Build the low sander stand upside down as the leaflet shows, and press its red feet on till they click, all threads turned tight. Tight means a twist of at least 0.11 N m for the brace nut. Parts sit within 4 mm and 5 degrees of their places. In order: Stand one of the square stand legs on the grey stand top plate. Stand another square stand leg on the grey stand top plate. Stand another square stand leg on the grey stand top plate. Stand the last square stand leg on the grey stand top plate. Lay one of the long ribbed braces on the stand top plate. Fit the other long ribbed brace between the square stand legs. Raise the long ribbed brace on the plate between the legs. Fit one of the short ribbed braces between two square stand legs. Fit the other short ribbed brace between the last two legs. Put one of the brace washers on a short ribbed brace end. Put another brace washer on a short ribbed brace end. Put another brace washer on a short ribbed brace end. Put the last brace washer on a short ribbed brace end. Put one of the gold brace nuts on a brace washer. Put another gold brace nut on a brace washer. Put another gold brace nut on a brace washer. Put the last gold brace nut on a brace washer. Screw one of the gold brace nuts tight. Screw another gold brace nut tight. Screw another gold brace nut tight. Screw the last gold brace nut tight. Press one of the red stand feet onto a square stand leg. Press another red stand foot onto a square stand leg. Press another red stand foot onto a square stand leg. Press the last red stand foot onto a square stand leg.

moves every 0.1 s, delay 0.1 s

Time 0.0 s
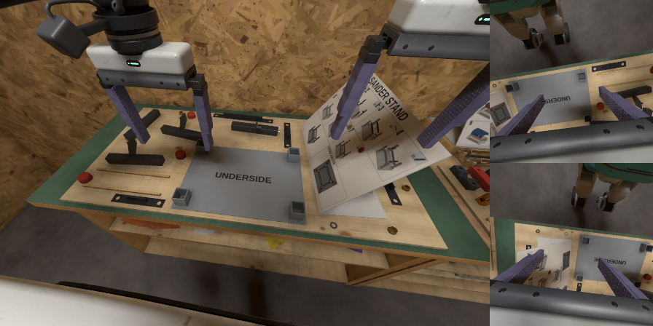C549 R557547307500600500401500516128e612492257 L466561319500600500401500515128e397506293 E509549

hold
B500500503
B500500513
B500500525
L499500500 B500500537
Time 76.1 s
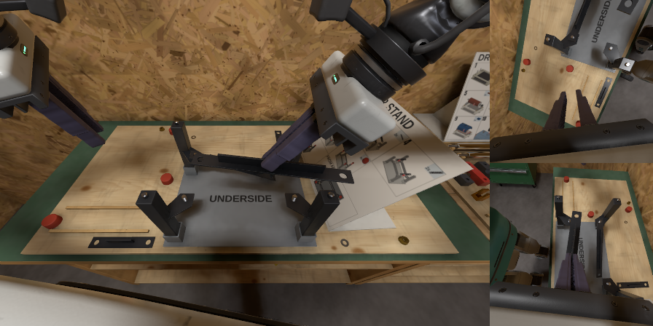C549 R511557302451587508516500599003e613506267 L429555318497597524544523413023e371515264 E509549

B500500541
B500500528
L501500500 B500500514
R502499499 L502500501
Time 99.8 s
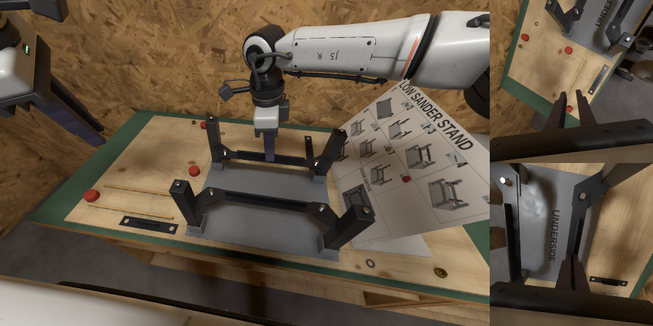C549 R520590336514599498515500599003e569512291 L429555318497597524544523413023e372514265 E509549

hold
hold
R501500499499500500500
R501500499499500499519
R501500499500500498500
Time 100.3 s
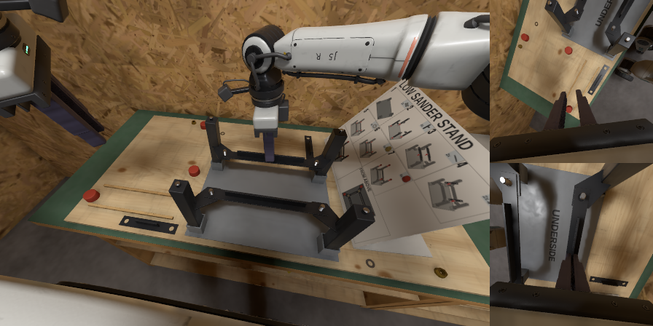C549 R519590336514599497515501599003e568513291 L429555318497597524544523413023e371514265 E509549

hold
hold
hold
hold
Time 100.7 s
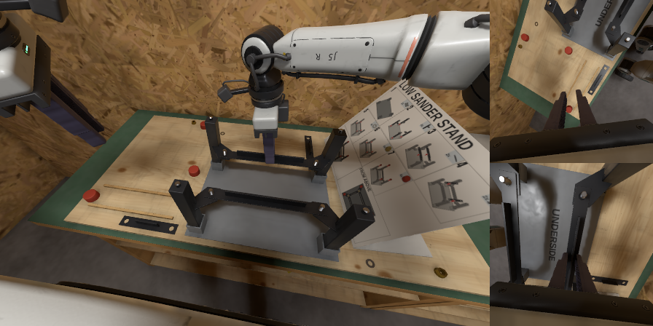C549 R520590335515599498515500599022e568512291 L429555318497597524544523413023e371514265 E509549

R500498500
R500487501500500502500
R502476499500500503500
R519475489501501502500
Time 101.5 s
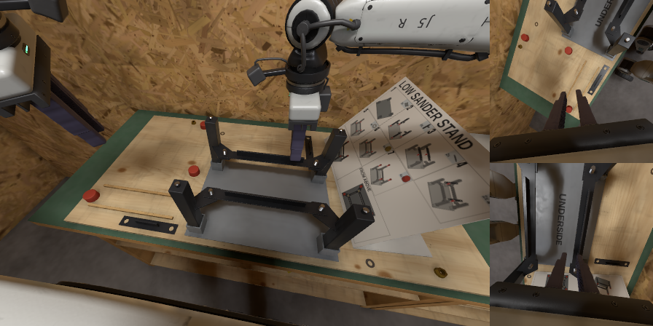C549 R536577327512599502519495598022e586504284 L429555318497597524544523413023e371514265 E509549

R546482473504506500500
R547482474504506500500
R547483474505505500500
R546483474505506500500
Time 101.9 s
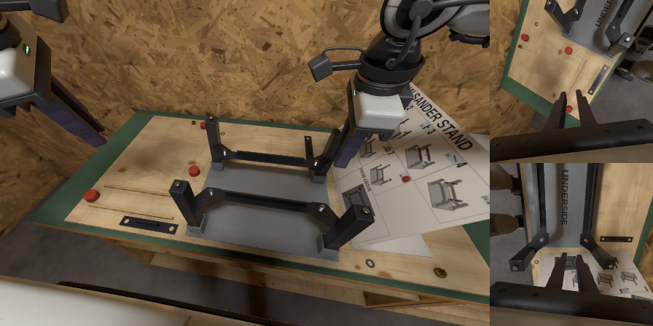C549 R556569315512599509527488595022e607500268 L429555318497597524544523413023e371514265 E509549

R546482474505506500500
R547482474505505500500e533509451
R547483473504505500500e530513449
R547483473503505500500e525518452
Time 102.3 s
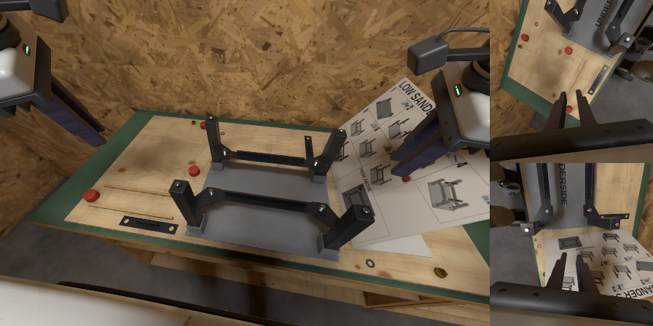C549 R577561303512598517535480591022e625502247 L429555318497597523544522413023e371514265 E509549

R545483475503504500500e521522455
R538486479502503500500
R528490484501503500500
R515495492
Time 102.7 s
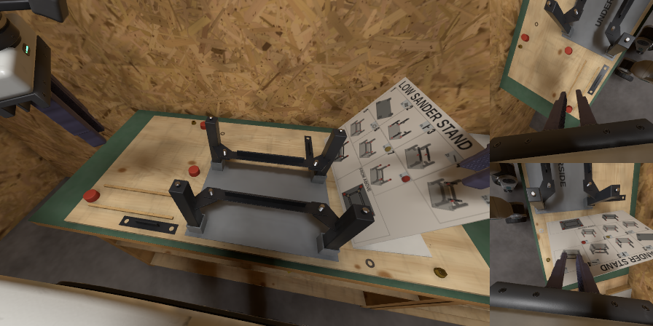C549 R594555293512597521540476588022e634512227 L429555318497597524544523413023e371514265 E509549

R505498498
hold
hold
B500500501
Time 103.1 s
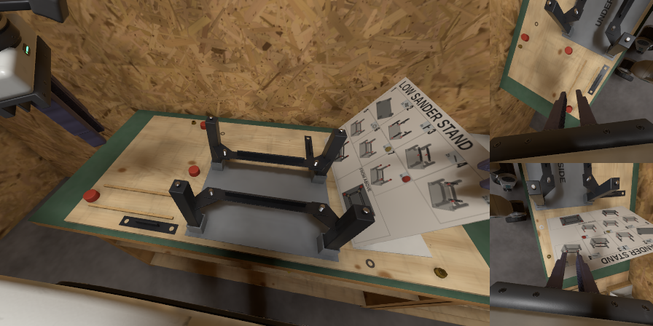C549 R597554292512597521541476588022e635514224 L429555318497597524544523413023e371514265 E509549

B500500510
B500500527
L499500500 B500500544
R499500501 B500500555
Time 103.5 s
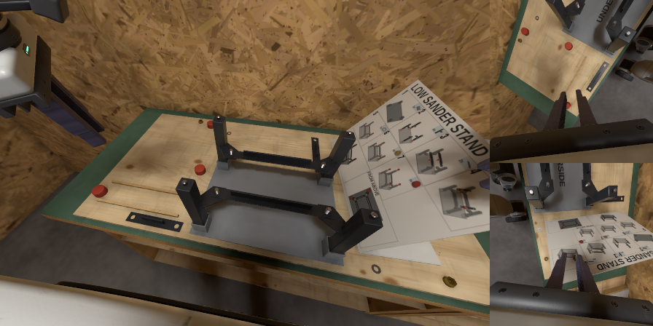C549 R597554292512597521541476588022e635514222 L429555318497597524544523413023e372514267 E509549

L499500499 B500500558
B500500554
L500500500 B500500544
B500500528
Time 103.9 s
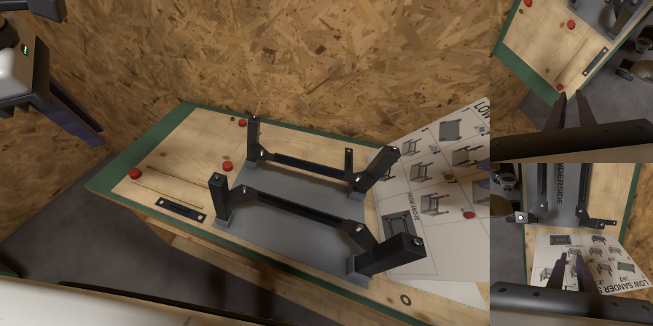C549 R597554292512597521541476588022e635514225 L429555318497597524544523413023e371515264 E509549

hold
R501500499 L502500501
hold
L500500500
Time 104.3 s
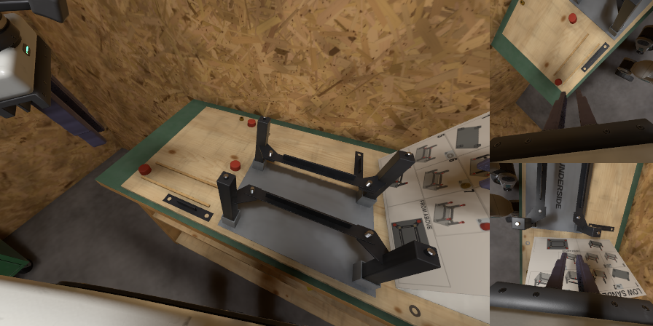C549 R597554292512597521541476588022e635514225 L429555318497597524544523413023e371514265 E509549

hold
hold
hold
L507513499499504501506
L514527498499509501500
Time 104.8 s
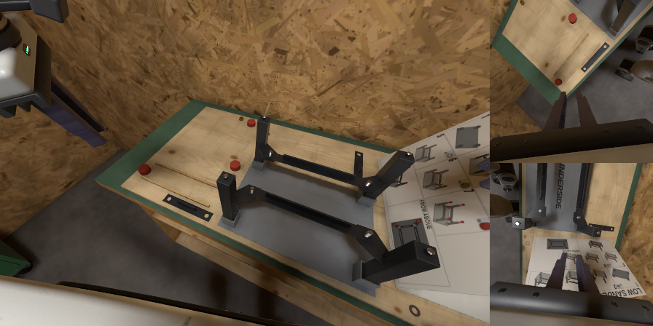C549 R597554292512597521541476588022e635514224 L429555318497597524544523413023e371514265 E509549

L520538497498515502500
L523543496497520502500
L525545496497523502500
L525546496497525502500e507501515
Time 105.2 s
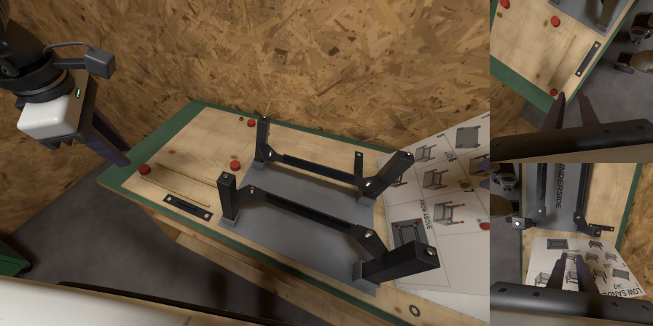C549 R597554292512597521541476588022e635514224 L438571317498598521523521405029e373516269 E509549

L525546497497526501500e511500518
L525545496497526501500
L525545496498524501500
L524544497499521500500
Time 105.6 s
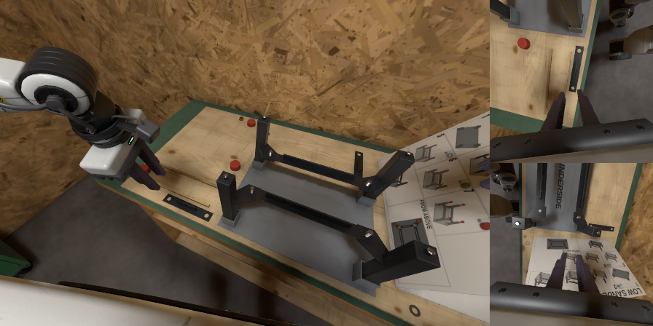C549 R597554292512597521541476588022e635514225 L449591315502599516484516403029e378517277 E509549

L520536498499515499500
L514526498499509500500
L508514499500504500500
hold
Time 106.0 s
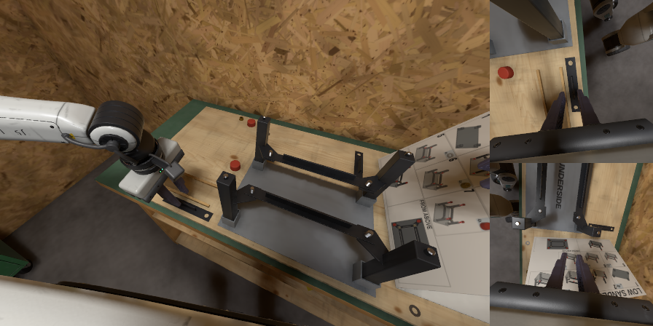C549 R597554292512597521541476588022e635514224 L458608314505599512461513409029e384520287 E509549

hold
hold
hold
hold
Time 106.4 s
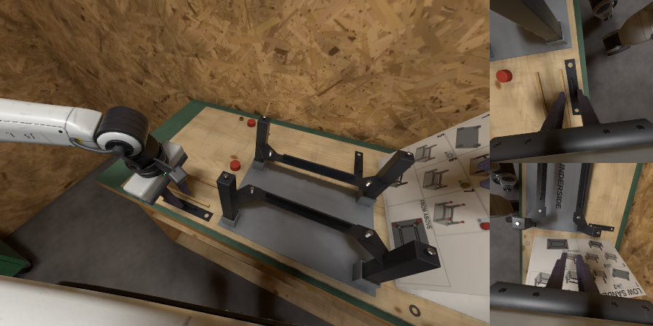C549 R597554292512597521541476588022e635514225 L458609314505599513460514409029e385520288 E509549

L499509500500501500500e500500501
L499518501
L499520501
L499518500
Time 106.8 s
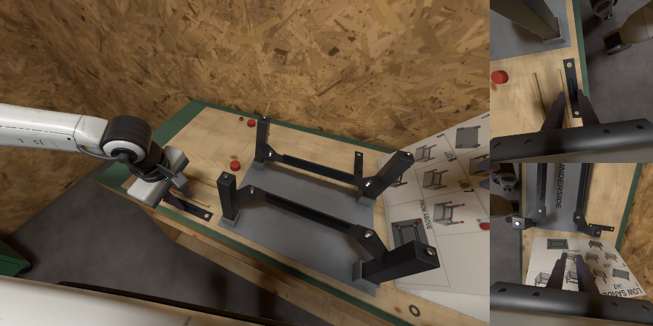C549 R597554292512597521541476588022e635514224 L458614314506599513459514410029e385521289 E509549

L500513500
L500509500
hold
L500501500
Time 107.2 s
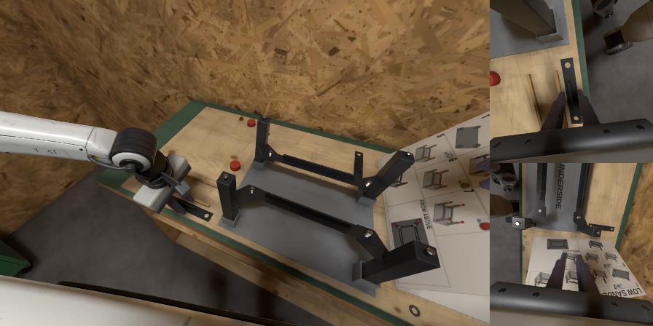C549 R597554292512597521541476588022e635514224 L458619314505599512459514410029e386524290 E509549

hold
L500500500500500499472
hold
L500500500500500500500
hold
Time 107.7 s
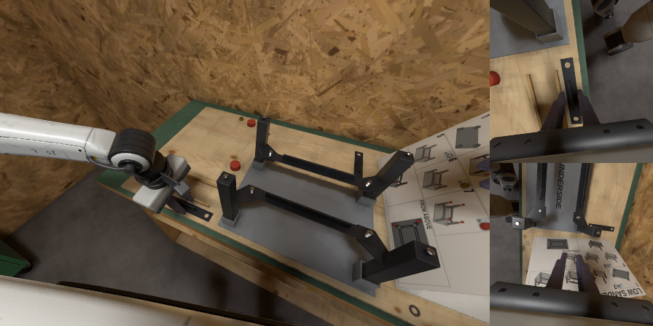C549 R597554292512597521541476588022e635514224 L458619314506599513459514410025e386524290 E509549

hold
hold
L500497500
L500490500
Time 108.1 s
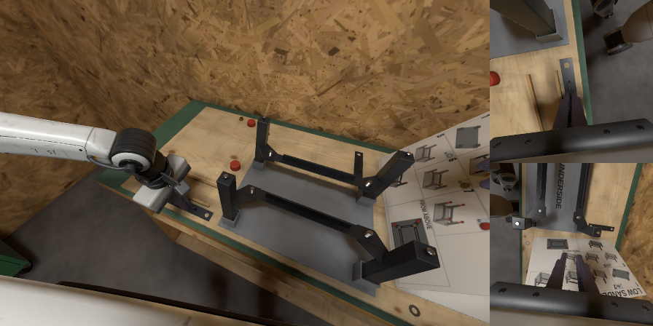C549 R597554292512597521541476588022e635514224 L458619314506599512459514410003e386524290 E509549

L500480500
L500471500
L500474500
L500487500
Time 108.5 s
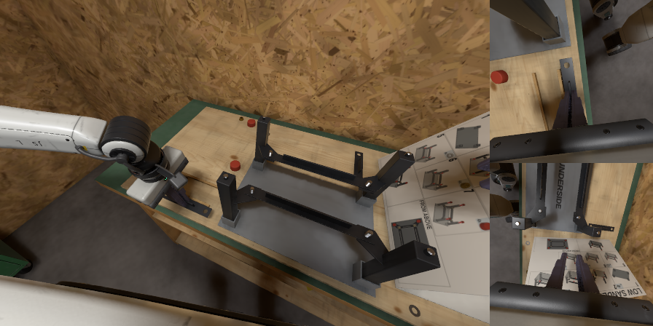C549 R597554292512597521541476588022e635514224 L458611314506599513459514410003e384521288 E509549

hold
hold
hold
hold
L501484500500502500500e500490497
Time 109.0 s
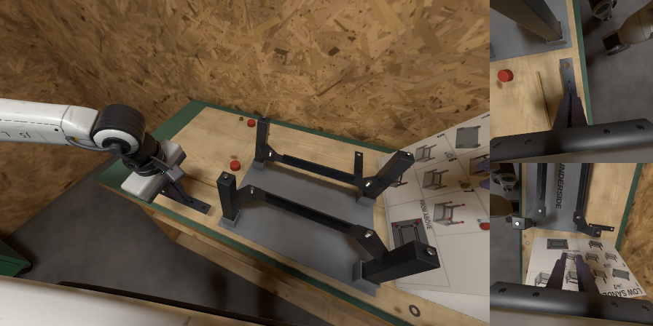C549 R597554292512597521541476588022e635514224 L458608314506599513459514410003e384520287 E509549

L501466500500503501500
L502453500500505501500
L504448500500507501500
L506445501500508501500
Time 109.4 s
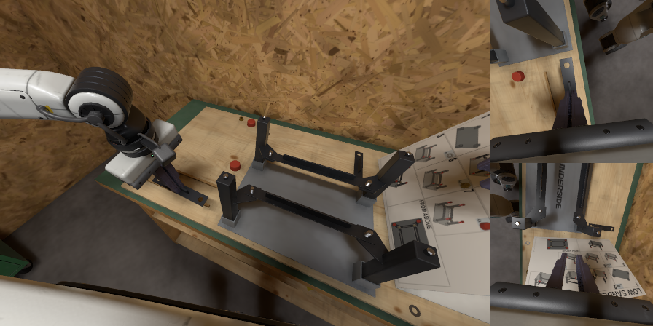C549 R597554292512597521541476588022e635514225 L458592314506599512454514413003e383515285 E509549

L509445502500509502500e510475500
L512446503499511502500e515473503
L516447503499514502500e519474505
L521450504500517503500
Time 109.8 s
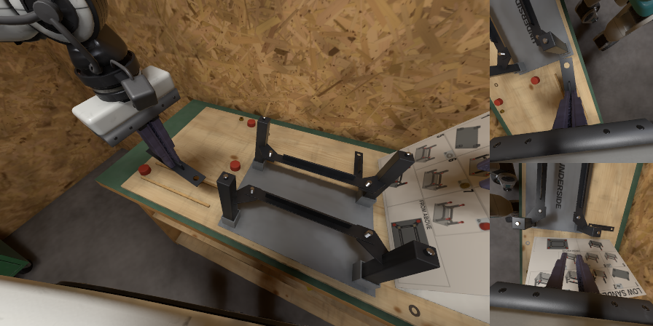C549 R597554292512597521541476588022e635514225 L463568315505599511440512421003e387505284 E509549

L527454505500520503500
L536461507499525503500
L542469508499530503500
L548485509499533504500e549488521
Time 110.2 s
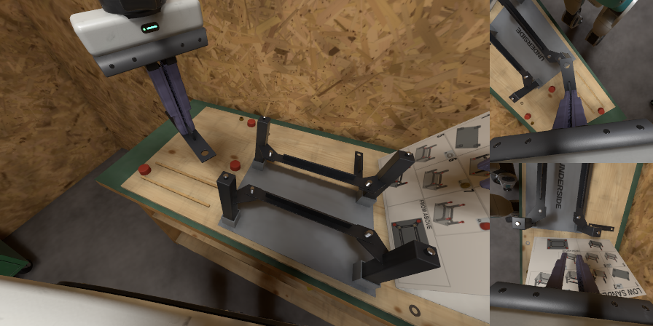C549 R597554292512597521541476588022e635514225 L477548318504600508416507447003e401495290 E509549

L551501510499535503500e551495522
L549517510499534502500e547506522
L544529509499531502500e542515521
L537539508499528501500e535520519
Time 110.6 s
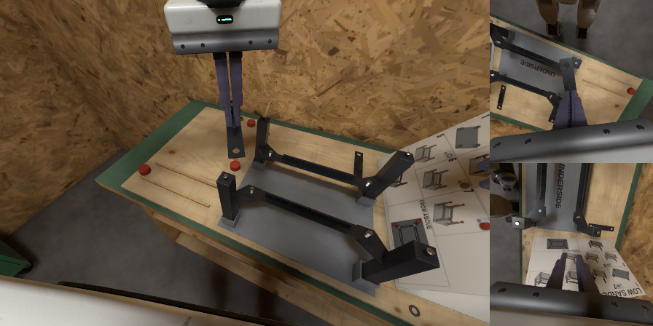C549 R597554292512597521541476588022e635514225 L498551322501600504400501496003e423493300 E509549

L531545507499525501500e528523516
L523550506499521501500e521526514
L517552505499517500500e515527512
L509544503500512500500e509523509
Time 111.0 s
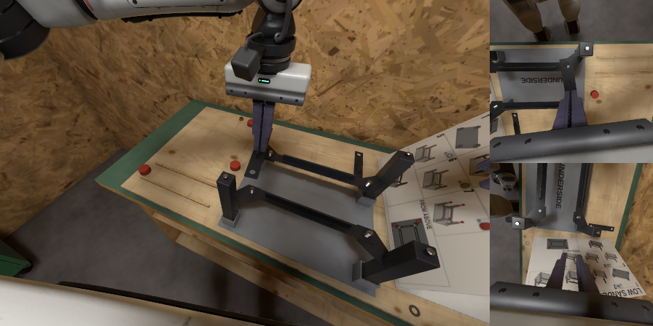C549 R597554292512597521541476588022e635514224 L510568324500600501404499528003e437503307 E509549

L503533501500508500500e504517506
L501517500e501509503
L500505500e498501500
hold
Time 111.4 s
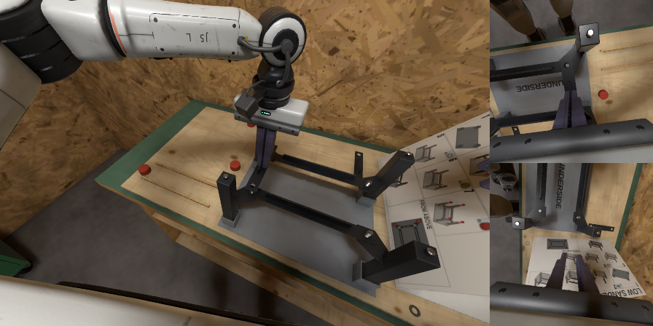C549 R597554292512597521541476588022e635514224 L513583325500600500409500541003e440510310 E509549

hold
L500500500
L500502500
L499504500500501500500
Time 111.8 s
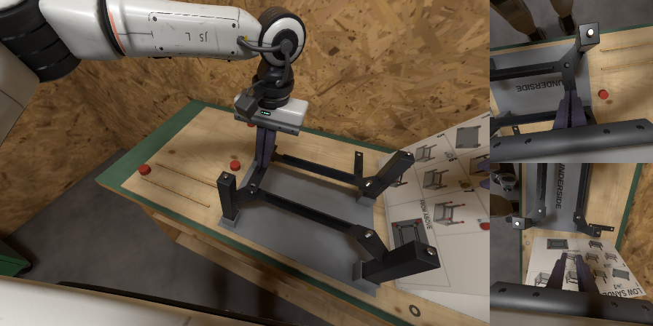C549 R597554292512597521541476588022e635514224 L513583325500600500409500541003e440510310 E509549

L499505501
L500505501
L500505500
L500505500
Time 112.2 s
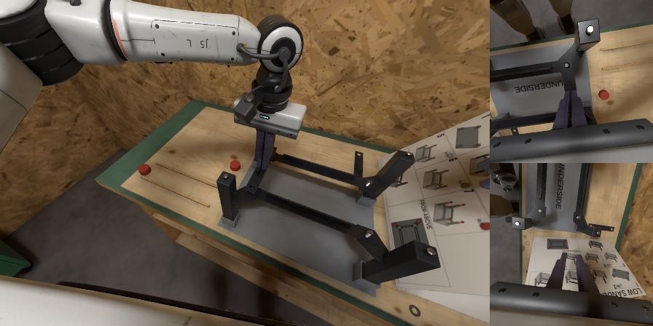C549 R597554292512597521541476588022e635514224 L513586325500600500409500541003e440511310 E509549

L500505500
L500505500
L500506500
L500505500
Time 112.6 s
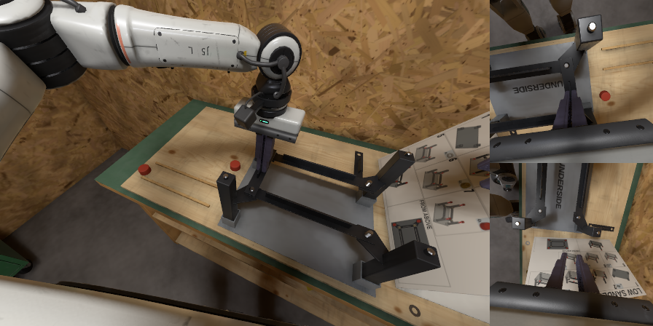C549 R597554292512597521541476588022e635514224 L513588325500600500409500541003e440512310 E509549

L500505500
L500504500
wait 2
L500501500
L500500500500500500519
hold
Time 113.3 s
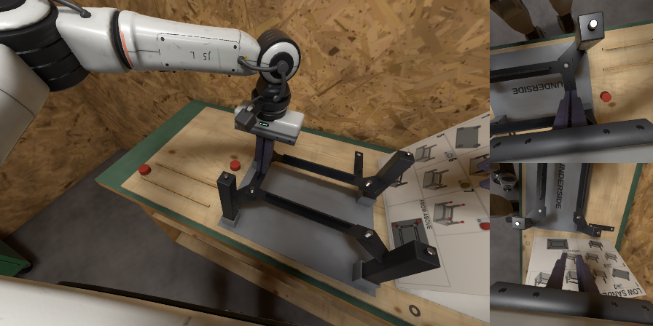C549 R597554292512597521541476588022e635514224 L513589325500600500409500541003e440513311 E509549

hold
hold
hold
hold
R500500503500502500506 L500498500
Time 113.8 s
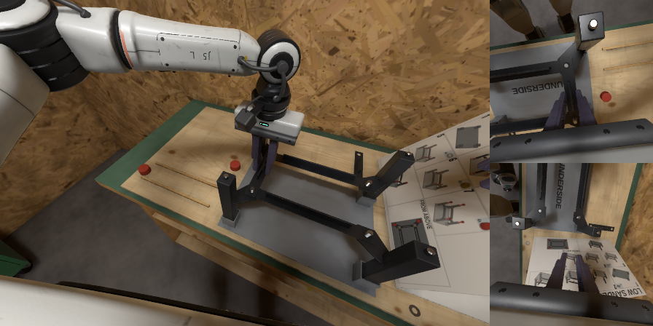C549 R597554292512597521541476588022e635514224 L513589325500600500409500541022e440513311 E509549

R502500515500511503500 L500487500
R503501530499521506500 L496477500501499500500
R504506544499528508500 L475476498502492500500
R505513551499532508500 L452480496503484500500
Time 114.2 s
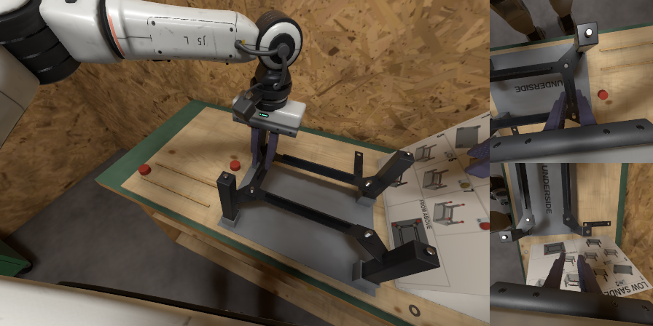C549 R598554301510598517561480577028e633511230 L511583325500600501408499539022e439511310 E509549

R505519553499533507500e485489537 L443481496504477499500e445484484
R505524552499533506500 L442481496504473499500e446485479
R506528549499532506500 L443481495504471499500e448489475
R505532547499531505500 L442482495505469499500e450494472
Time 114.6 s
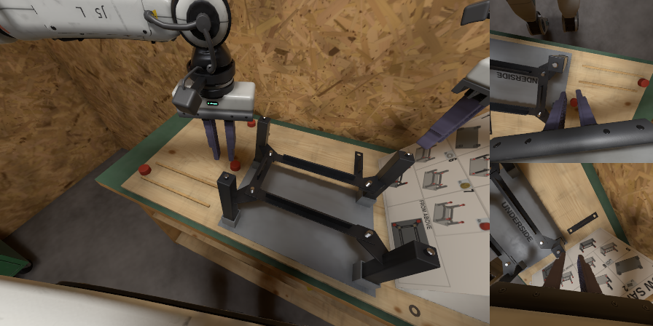C549 R600563324506599509592491537028e626506247 L486574323500600508400500504022e416504303 E509549

R504536545499530504500 L442481495505467498500e450498468
R504540541499528504500 L442481495505467497500e452501464
R504545536499526503500 L442482496505468497500
R503549531499524502500 L442482496505469497500
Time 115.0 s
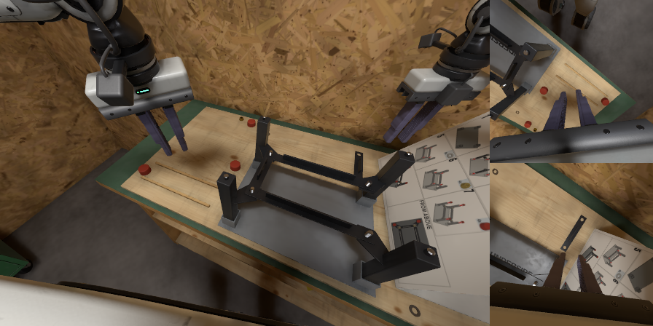C549 R602580343502600503600498493028e617511265 L461566321499599516410506457022e393503289 E509549

R503552525499521502500 L441481495505472497500
R502553518499518501500 L443482495504476497500
R501545511499513501500 L453485496503482497500
R501534506500508500500 L466489498502488498500
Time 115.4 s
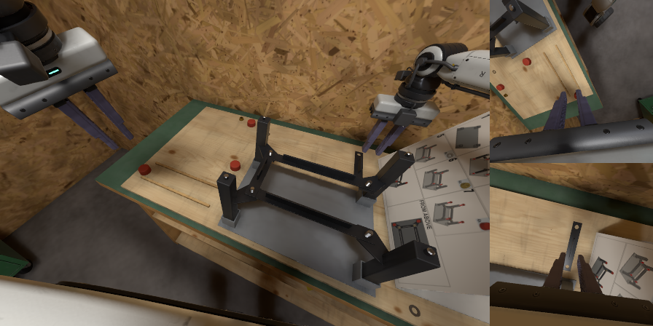C549 R603603352500600500593500464028e607523277 L436558319498597523434516426022e375512271 E509549

R501519502501504500500 L481494499
hold
hold
L500500500
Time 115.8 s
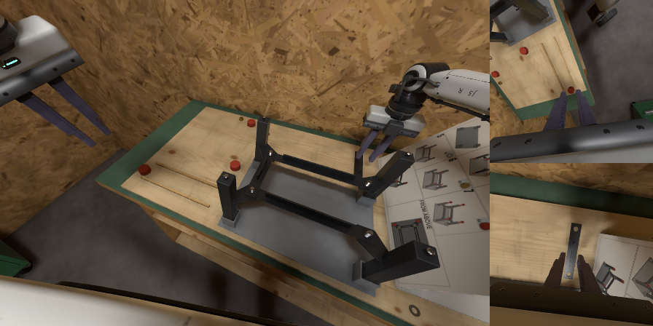C549 R603609353500600500591500459028e605528279 L429555318497597524440518422022e371516265 E509549

R500501500
R500509499
R501517498
R501520499
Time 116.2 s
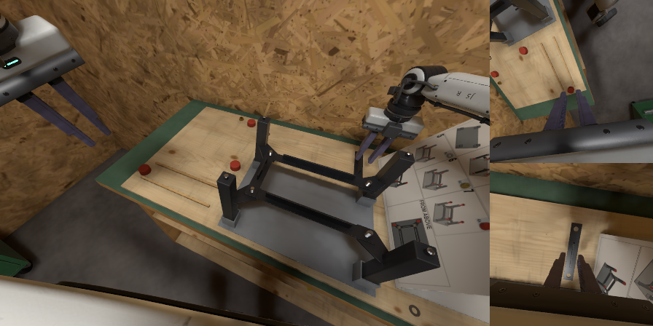C549 R603612353500600500591500459028e606529279 L429555318497597524440517422022e371516266 E509549

R501518500
R500513500500500499500
R500508500
R500505500
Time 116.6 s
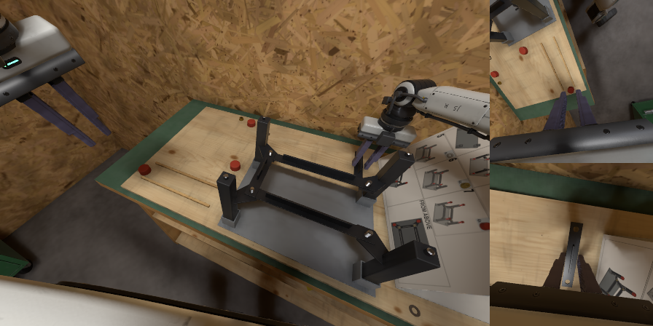C549 R604619353500600500591500459028e605533280 L429555318497597524440517422022e371516266 E509549

hold
hold
R500499500500500500472
hold
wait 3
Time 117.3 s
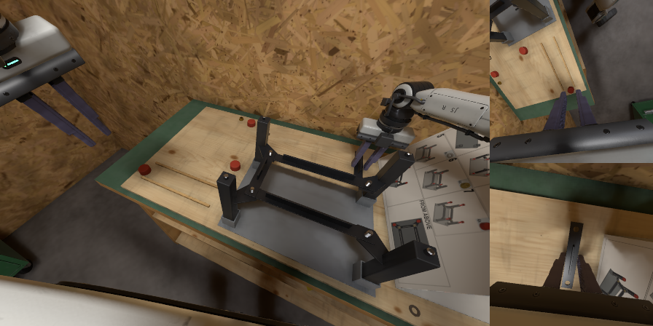C549 R604620353501600500591499459028e605533280 L429555318497597524440517422022e371516266 E509549

hold
hold
hold
R500499500
R500494500
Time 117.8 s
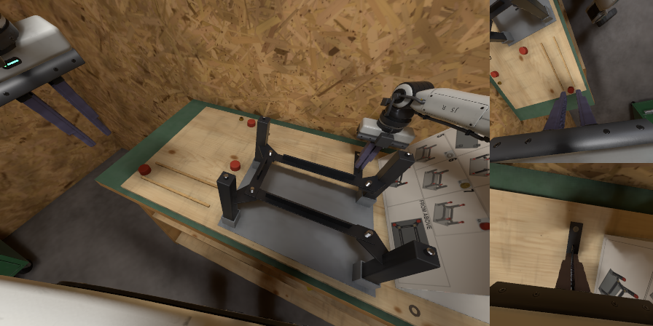C549 R604620353501600500591500459003e605533280 L429555318497597524440517422022e371516266 E509549

R500485500
R500475500
R500470500
R499480500
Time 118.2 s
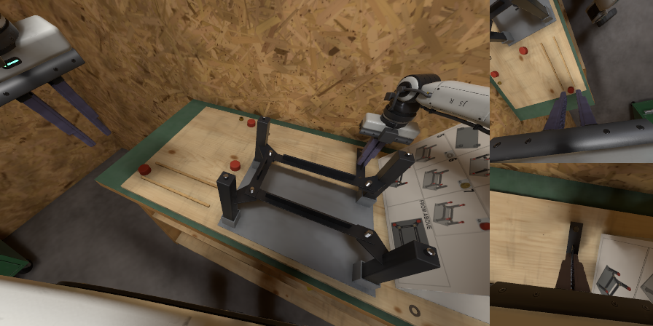C549 R604614353501600500591499459003e606530279 L429555318497597524440517422022e371516265 E509549

R499493500
hold
hold
R500483499
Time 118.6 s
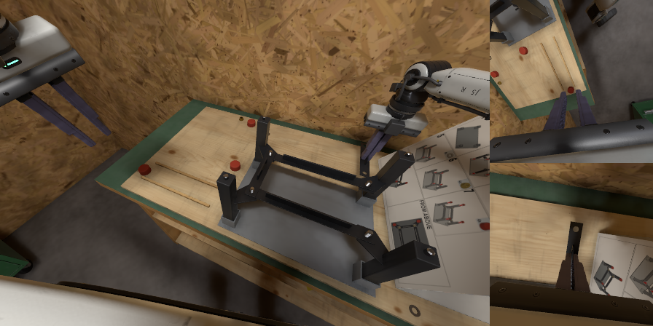C549 R604608353501600500591499459003e606528279 L429555318497597524440517422022e371516266 E509549

R499464499
R498450498
R498445496e499472495
R497442493e498469495
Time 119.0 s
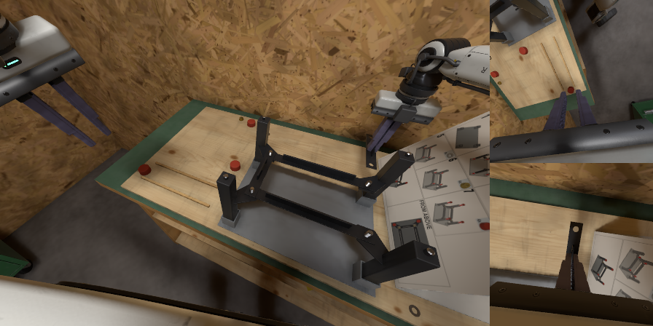C549 R603595352501600500591500459003e607521277 L429555318497597524440517422022e371516266 E509549

R495442491
R493443488
R491444485
R489446481
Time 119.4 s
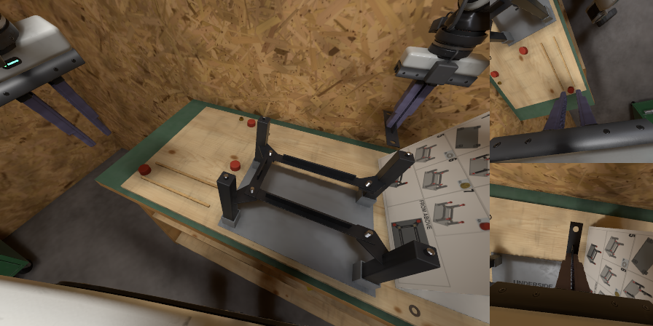C549 R601569348501600500591500459003e607508274 L429555318497597524440517422022e371516266 E509549

R486448477
R483453471
R480459465
R476469459
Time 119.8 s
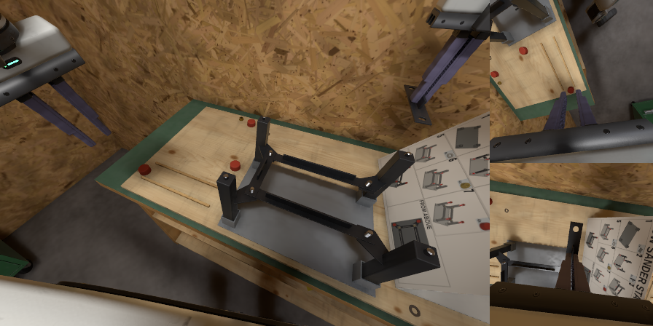C549 R595546338501600501591500459003e608498266 L429555318497597524440517422022e371516265 E509549

R473481455499500501500
R472498453e518495472
R472515454e519501473
R475531459
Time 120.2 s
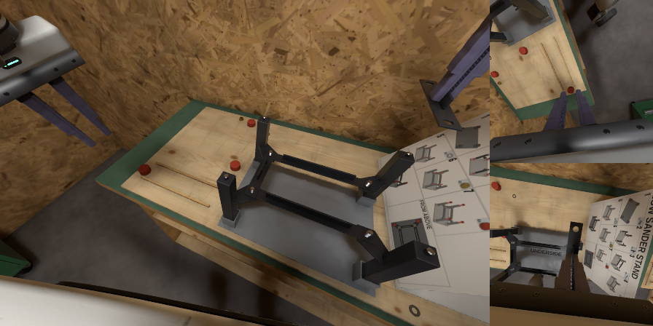C549 R584538319501600501591500459003e615493254 L429555318497597524440517422022e371516266 E509549

R479542465
R484550473
R487555480
R490557486e510518498
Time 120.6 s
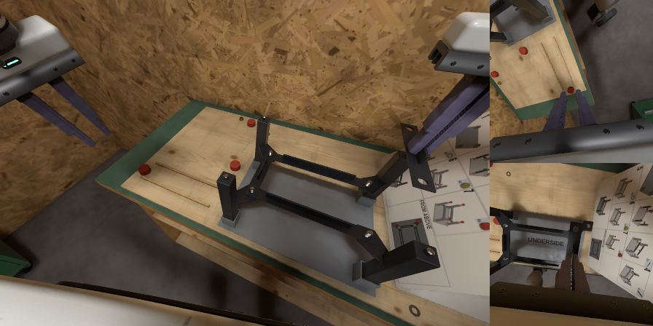C549 R574555303501600501591499459003e623499247 L429555318497597524440517422022e371516266 E509549

R493555490500499501500e508517500
R496547494e506515502
R499535497
R500518499
